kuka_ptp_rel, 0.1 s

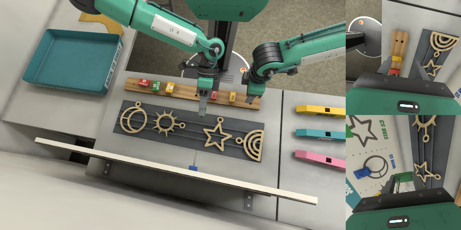R joints 120 15 -120 120 55 -71 26, 583 -14 181, 75 1 -66, -66 0 -75, 47. L joints 119 38 -118 122 105 -71 -14, 471 146 143, 0 0 -100, 100 0 0, 63. Torso joints 619. Base. Camera 822 23 837, -29 -20 -94, -21 97 -14

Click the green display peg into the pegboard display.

R: PTP_REL {A1 0.23, A2 2.25, A3 -1.60, A4 0.47, A5 -4.91, A6 -0.12, A7 0.35}
R: GRIP(36.7)
L: PTP_REL {A1 -1.02, A2 -1.73, A3 0.02, A4 0.32, A5 -1.04, A6 1.05, A7 2.20}
